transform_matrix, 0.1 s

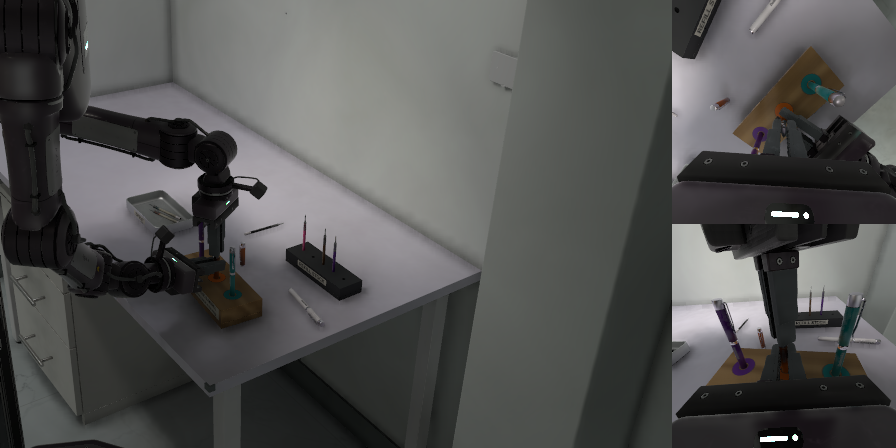R 348 96 75, 84 50 -21, 52 -86 0, 10. L 349 96 112, 0 0 -100, -52 -85 0, 8. Base. Camera 204 -1386 998, 22 85 -48, 97 -22 6
right matrix: 0.179 0.515 0.838 0.348 0.112 -0.857 0.503 0.096 0.977 0.004 -0.211 0.075; gripper: 0.010
left matrix: 0.854 -0.521 0.001 0.349 -0.521 -0.854 -0.004 0.096 0.004 0.003 -1.000 0.112; gripper: 0.008
base: 0.000 0.000 0.000

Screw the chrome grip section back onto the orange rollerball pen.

right matrix: 0.180 0.515 0.838 0.349 0.106 -0.857 0.504 0.096 0.978 -0.002 -0.209 0.075; gripper: 0.000
left matrix: 0.495 -0.869 -0.001 0.349 -0.869 -0.495 -0.004 0.097 0.003 0.003 -1.000 0.111; gripper: 0.000
base: 0.000 0.000 0.001
